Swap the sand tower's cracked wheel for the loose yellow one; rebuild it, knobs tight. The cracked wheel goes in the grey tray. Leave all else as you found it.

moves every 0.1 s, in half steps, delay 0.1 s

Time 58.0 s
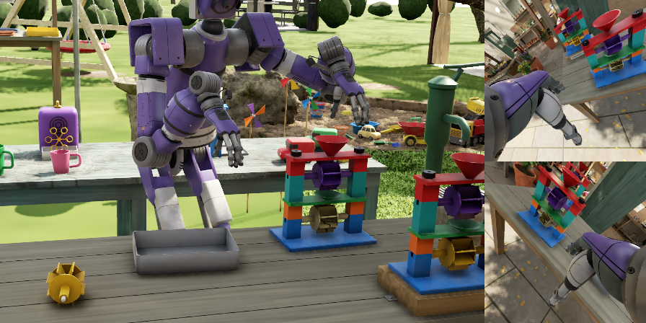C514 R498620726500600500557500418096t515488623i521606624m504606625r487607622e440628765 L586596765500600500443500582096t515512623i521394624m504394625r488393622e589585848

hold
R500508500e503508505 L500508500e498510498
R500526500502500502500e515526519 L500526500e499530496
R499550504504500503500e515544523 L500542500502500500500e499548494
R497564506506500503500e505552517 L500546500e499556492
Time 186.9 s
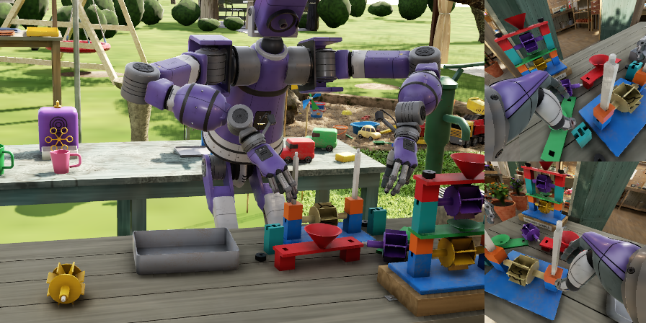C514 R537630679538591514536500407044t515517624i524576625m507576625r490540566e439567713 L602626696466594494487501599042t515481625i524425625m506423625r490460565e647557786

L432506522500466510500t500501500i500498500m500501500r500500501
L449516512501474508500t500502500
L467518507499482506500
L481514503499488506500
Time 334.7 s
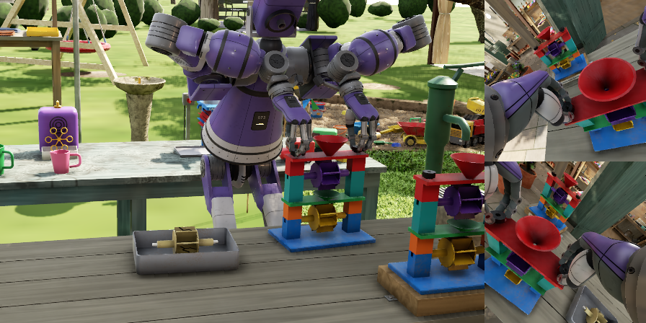C514 R542601681500600500535500407020t514527624i524561625m507563625r490540561e462533707 L584601698500600500462500593019t516471624i524436626m506438625r490460558e633534769

R500500500500586500500t503517495r500501497 L502500500500588500500
R500500502500578500500e578486496 L502500500500580502500r499499499e528520541
R500500502500566500500r500501498 L502500500500570502500
R500498500500554502500t502512497i499495498m500493497 L502498500498556502500t500488497i498507498m500505498
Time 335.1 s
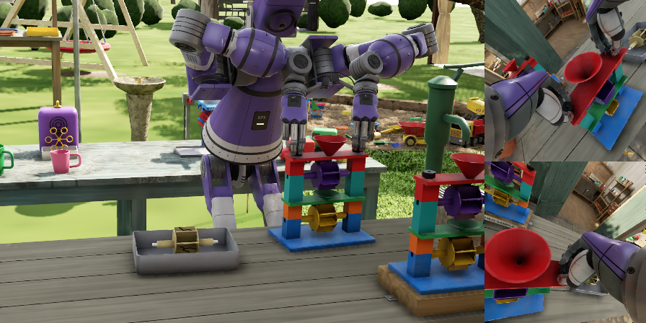C514 R542601681500600500478500402019t515527624i524561625m506563625r490541558e477531706 L584601698500600500521500598019t515471624i525437625m506438625r490458556e639539777

R500500500502538500500t500503499i500498499m500498499r500500501 L500498498500538502500t500496499i499502499m500502499r501500500
R500500500500524500500t500499500i500501500m500501500 L500498498500524502500t500501500i500499500m500499500r501501501
R500498500500510500500t500499500i500501500m500501500 L500498500500512500500t500501500i501499500m500499500
Rt501498500i500502500m500502500 Lt500501500i501498500m500498500
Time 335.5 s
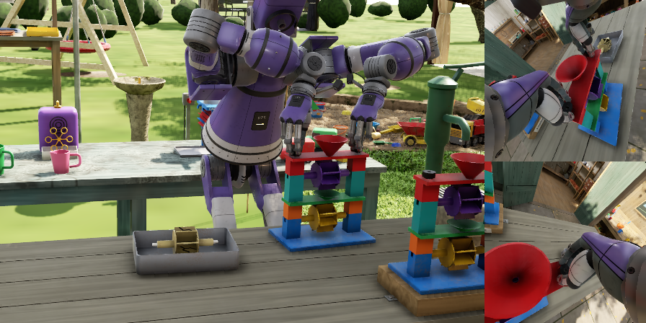C514 R542601681500600500455500411023t514526624i524562625m506565625r490541558e482531705 L584601698500600500544501590022t516473624i524435625m506437625r490459557e641541778

R500500500t500498500i500503500m500502500 L500500500t500502500i500498500m500497500
Rt500494500i500508500m500507500r500499501 Lt499506500i500494500m500492500r500500502
Ri500509501m500508500r500499504 Lt499507500i499492500m500491500r500501505
Rt501497501i500507501r500499506 Li499494500r500501506
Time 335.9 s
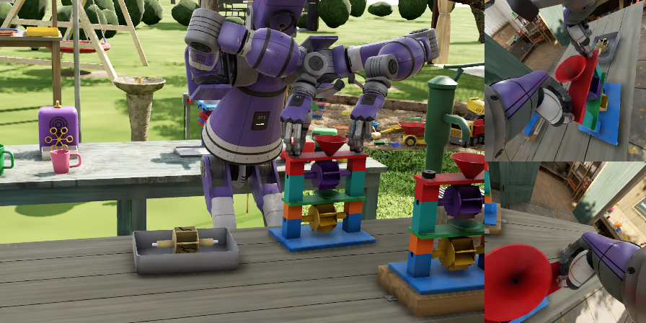C514 R543601681500600500455500411032t514522624i524568625m506570625r490540559e482531705 L584601698500600500545500589031t515477624i525430626m506431625r490459558e641541778

R500500502500498500500r500500505 L500500500500498500500t500502500r500500506
R500500502500492500500t501500500i500502500r500500503 L498502502500492500500
R498500502500482500500r500500502 L498502502500482500500e494488497
R498500502500468500500 L498502500500466500500r500500501
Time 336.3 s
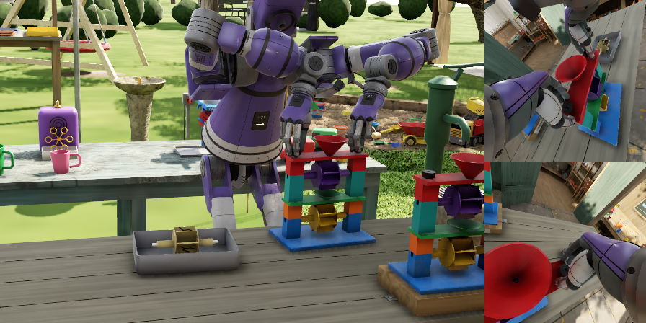C514 R543601682500600500459500409039t515520625i524573626m506574625r490540565e480531705 L584601698500600500542500591039t515480624i524426626m506426625r490459565e640540778

R498500502500454500500e459496504 L500500500502450500500
R500500500500438500500 L500500502502436500500
R500500500500428500500 L500500500500426500500
R500498500500418500500e420514508 L498500498500416500500e463470454
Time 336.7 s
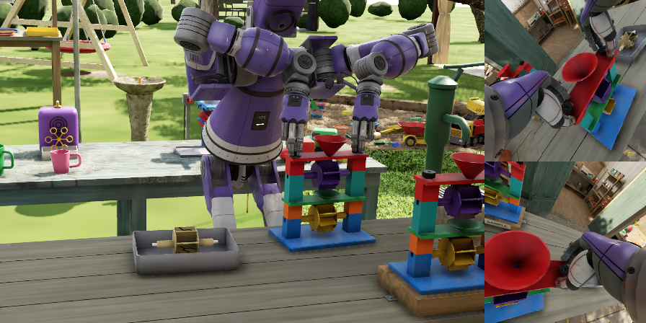C514 R542601682499600500494500400039t515520624i524574625m506574625r490540566e470532706 L584601698500600501505499600039t515480624i524426626m506426625r490460566e637537774

R498500500500412498500t500504500i500496500m500496500 L498500498500410500500t500496500i500504500m500504500
R498500500500412498500t500505500i500495500m500495500e423522512 L498500500500408500500t500495500i500506500m500505500e443468438
R500500500500412500500i500495500m500495500 L498500500500408500500t500495500m500505500
R500498498500418500500t500504500i500495500m500495500 L500500500500414498500t500496500i500506500m500505500
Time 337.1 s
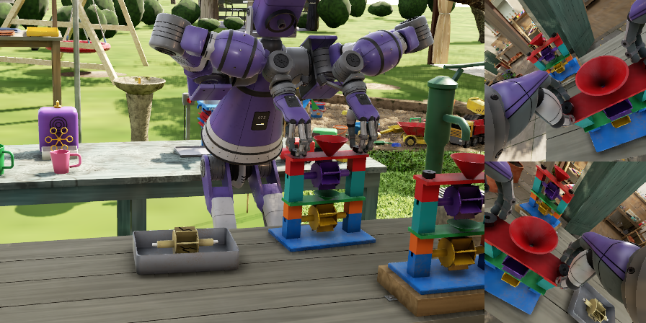C514 R542601682500600500553500415031t515523624i524570625m506570625r490540566e454536708 L584601698499600500445500584031t515476624i524431626m506430625r490460566e627531762

R500500498502426498500t500503500i500495500m500495500 L500502500502422498500t500496500i500506500m500505500e444490447
R500500498500436498500t500504500i500495500m500495500 L500500500502432500500t500496500i500506500m500505500
R500500498500448500500t500499500i500494500m500495500 L498500500500446500500t500495500i500506500m500505500
R500500500500464500500t499499500i500494500m500495500 L500500502500464500500t500499500i500502500m500501500
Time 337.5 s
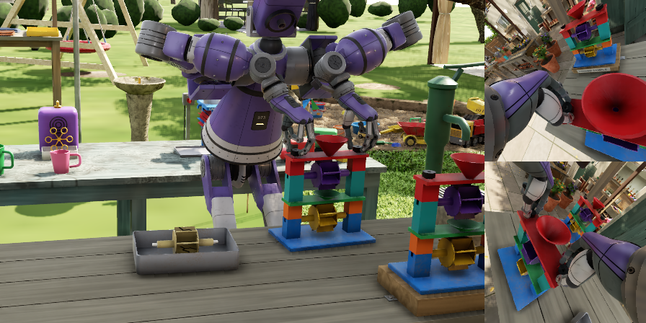C514 R542601682500600500587500451023t516526624i524564626m506564626r490540566e449541709 L584601698500600500411500545022t515473625i524436626m506435626r490460566e617530753

R500500500500480500500i500494500m501500500 L500500502500480500500t501492498i499505498m500503498r500500499
R498500500500498500500t499503499i499498499m500499499e500494502 L500502502502498500500t503485496i498508497m500506497r500500497
R498502500500516500500t500511498i499496498m500496498r500501499 L500500500500516500500t503480493i498510496m500508496
R500500500500534500500t500518496i498493497m499492497r500500497 L500500500500534500500t503485496i498509497m500506498r500500497
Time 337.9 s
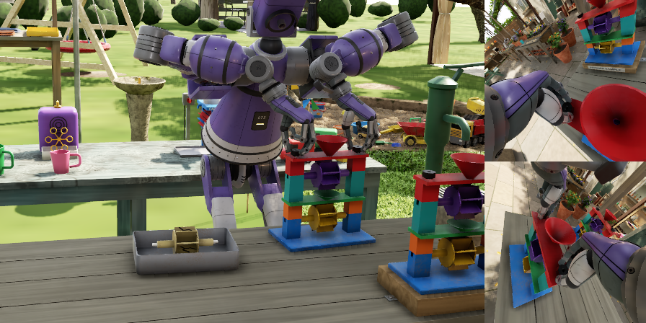C514 R542601682500600500592500460022t516525624i524561626m506563625r490540566e448540709 L584601698500600500406500535020t514471624i524437626m506437625r490460564e617530752

R500500500500548500500t501519495i498491497m500491496 L500500500500550500500t502488497i498508498m500505499r500500497e530494529
R500500500500562500500t501515496r500500497 L500500500500564500500
R500500500500574500500r500500497 L500500500500576500500r500500497
R500500500500584500500t502515496r500500497e552472492 L500500500500586500500m500504498e560516558
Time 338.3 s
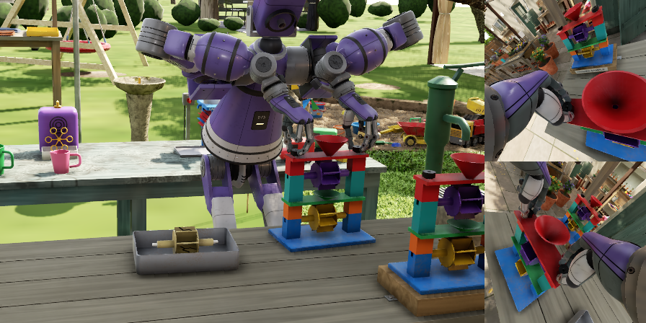C514 R542601682500600500572500430019t515527624i524560625m507562625r490540562e452536708 L584601698500600500426500567019t516471624i524436626m506437625r490460560e624530760

R500500500500590500500t503516495m499490496r500500497 L500500500500592500500t500486496i499509497m500505498r500499497
R500500502500590500500t503518495i499491497r500501497e578472490 L502500500500592500500t500484495i499510496e557526564
R502500502500588500500 L502500500500590502500t500482494i498511496m500506497
R502500502500586500500t503517495r500501498e586480493 L502500500500588502500r499499499e539524551
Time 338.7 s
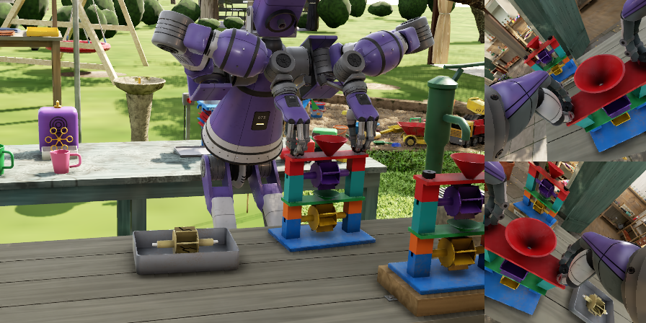C514 R542601681500600500517500401019t515527624i524560625m506562625r490541558e467531706 L584601698500600501481499598019t516471624i525437625m506437625r490459557e636535772

R502500500502576500500t502511497i498494498m500493497 L502500500500578502500t500489497i498507498m500504498
R502500500502564500500t501503500i499499500m500498500r500500501 L500498500498566500500t500498500i500502500m500501500r500500501
R502500500502552500500t500499500i500501500m500501500 L500498500498554500500t500501500i501500500m500499500r501501501
R502500502500536500500i500502500m500502500 L500498500500538500500t500502500i500499500m500499500
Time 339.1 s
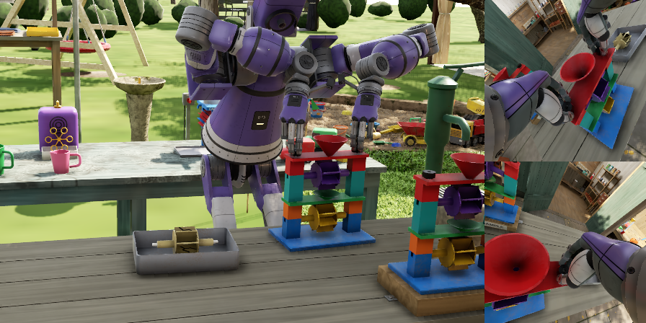C514 R542601681500600500467500406020t515526624i524561626m506563626r490541558e480530706 L584601698500600500533500594021t516472625i524436626m506436625r490458557e640540778

R500502502500520500500t501498500i500502500 L500500500500520502500t500502500i500498500m500498500
R500502502500502500500t501497500i500503500m500502500e506494503 L498500500500502500500t500502500i500498500m500497500
R500502502502486500500t500494500i500509500m500507500r500499502 L500500500500484500500t500506500i500493500m500492500r500500502
R500500502502468500500t500494500i500511500m500511499r500499504 L500500500500466500500t500506500i499492500m500492500r500501505
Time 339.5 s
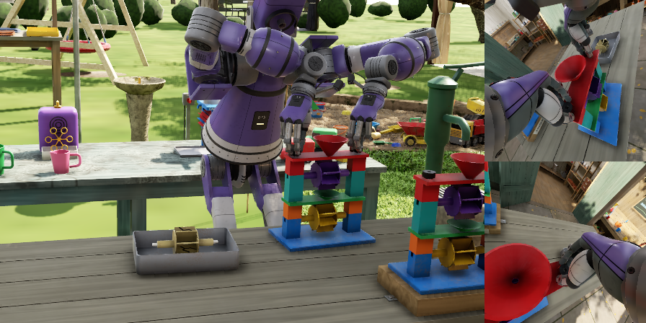C514 R542601682500600499457499410026t516524624i524564626m506566626r490541559e481529706 L584601698500600500543500590026t516474624i525433626m506433625r491459558e640540778

R500500500500452500500t500497500m500507499r500499505 L500502502502450500500t499505500r500501506
R500500500500436500500t500499500m500503500r500500505 L498500500502436500500r499501505e487490480
R498500500500426500500 L498500500500424500500r499500503
R498500500500418500500m500499500e420512508 L498500500500416500500r500500502
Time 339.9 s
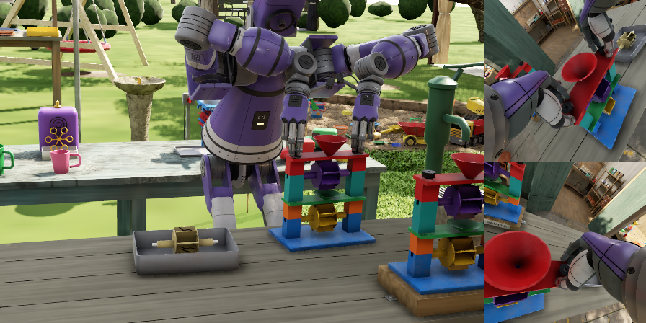C514 R542601682499600500493500400039t515520624i524574626m506575625r490540565e470531706 L584601698499600501506500600039t515480624i524426626m506426625r490460564e638538774

R500498500500414498500t500505500i500495500m500496500r500500501 L500500500500410500500t500495500i500505500m500504500
R500498498500410498500i500494500m500495500 L500500498500406498500t500494500i500506500r500500501e445472435
R498500500500412500500t500505500i500494500m500495500 L498500500500408498500i500507500m500505500
R498500498500416500500t500504500i500494500m500495500e446522512 L498500500500412500500t500495500i500507500m500505500e437480438
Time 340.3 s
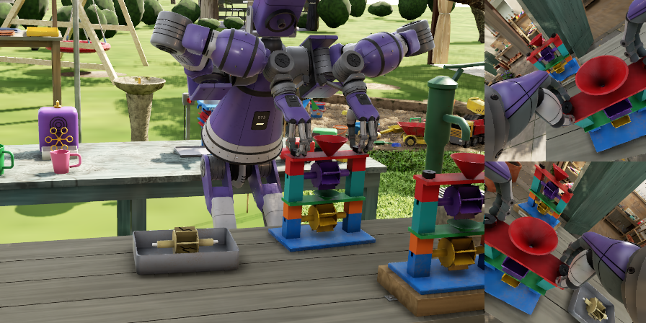C514 R542601682499600500552500415031t515524624i524569626m506570625r490540566e454535708 L584601698500600500446500584030t515476624i524431626m506430625r490460566e628533762

R500500498502424498500t499501500i500494500m500495500 L500502500502420500500t500496500i500507499m500505500
R500500498502436498500t499498500i500494500m500495500 L502502500502432500500t500496500i500507499m500505500
R500500498500448498500i500494500m500495500 L500500500502446500500t500501500i500502500m500505500
R500500500500464500500i500499500m500495500 L500500502500464498500t500497499m500501499
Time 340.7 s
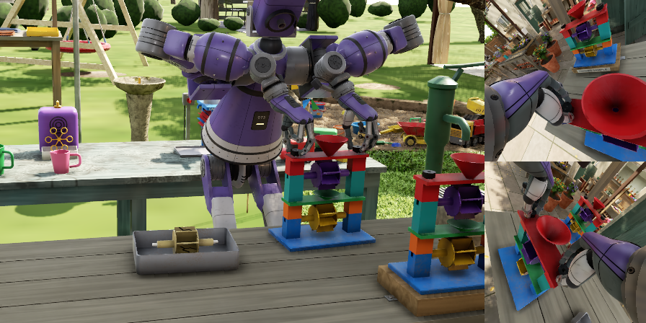C514 R542601682500600500587500451024t515524624i524562626m506564625r490540566e449540709 L584601698499600500410500545021t515473625i524438626m506435625r490460566e619532753

R500500500500480500500m500495500 L500500502500480498500t501489497i499504498m500503498r500500498
R500500500500498500500m500495500e504494501 L500500502500498500500t502484496i498507498m500505498r500500497
R500500502500516500500t501507499i499494499m500498499 L500500500500516500500t502486497r500500497e507494509
R500502502500534500500t501514497i498491498m500495497r500500497 L500500500500534500500r500500497
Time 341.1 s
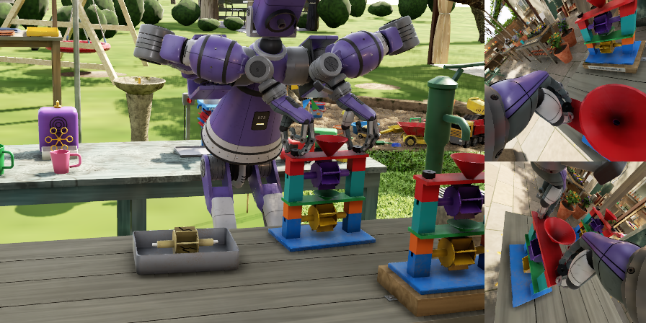C514 R542601681500600500592500460023t515523624i524562626m506560626r490540566e449540709 L584601698500600500406500535020t515471624i524438626m506435625r490460564e617532752

R498502502500548500500t502520495i498489496m499492495 L500500500500550500500t501488497i499507498m500505498r500500497
R500502502500562502500m499491495r500500497 L502500500500564500500t500487496r500500497
R500500500500574502500r500500497 L502500500500576500500t500486496i499508497m500505498r500499497e553506551
R500500500500584500500r500500497 L502500500500586500500t500484495m500506497r500499497
